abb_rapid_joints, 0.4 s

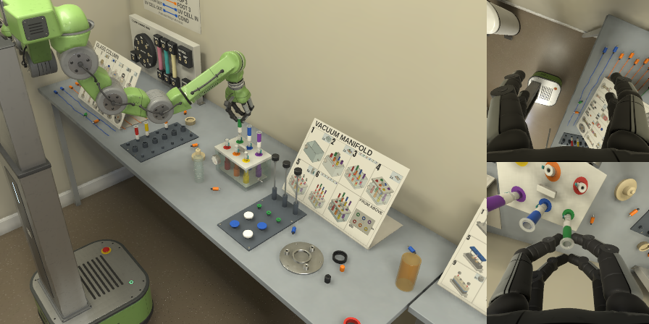R joints 14 27 25 66 135 138 1, 634 -309 220, 20 6 -98, -42 90 -3, 9, tips 19 -13 146, 18 12 147, -18 6 144, -18 -6 144. L joints 85 10 77 28 114 156 -133, 121 687 284, 0 -1 -100, 95 32 0, 126, tips 18 74 147, 18 -74 147, -18 -74 147, -18 74 147. Torso joints 791. Base. Camera -418 -1652 1204, 51 64 -58, 78 -62 0
T_ROB_R: MoveAbsJ [14.4,27.1,25.0,66.2,134.7,137.6,0.8], vmax, fine, tool0;
T_ROB_R: g_MoveTo 9.1;
T_ROB_R: Set_thumb [18.6,-13.3,146.1];
T_ROB_R: Set_index [18.4,11.8,146.7];
T_ROB_R: Set_middle [-18.4,5.8,144.1];
T_ROB_R: Set_ring [-18.4,-6.3,143.8];
T_ROB_L: MoveAbsJ [85.4,10.3,76.7,28.4,113.5,155.5,-133.1], vmax, fine, tool0;
T_ROB_L: g_MoveTo 126.1;
T_ROB_L: Set_thumb [18.4,74.0,146.6];
T_ROB_L: Set_index [18.4,-74.1,146.5];
T_ROB_L: Set_middle [-18.4,-74.1,146.5];
T_ROB_L: Set_ring [-18.4,74.1,146.5];
Set_torso [790.9];
Set_base [0.0,0.0,0.0];

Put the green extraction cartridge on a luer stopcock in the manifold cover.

T_ROB_R: MoveAbsJ [14.5,27.0,23.7,66.5,136.2,135.4,2.1], vmax, fine, tool0;
T_ROB_R: g_MoveTo 0.0;
T_ROB_R: Set_thumb [18.6,-4.7,142.3];
T_ROB_R: Set_index [18.4,-1.5,141.5];
T_ROB_R: Set_middle [-18.4,-0.7,141.3];
T_ROB_R: Set_ring [-18.4,-0.2,140.6];
Set_base [0.1,0.0,0.0];
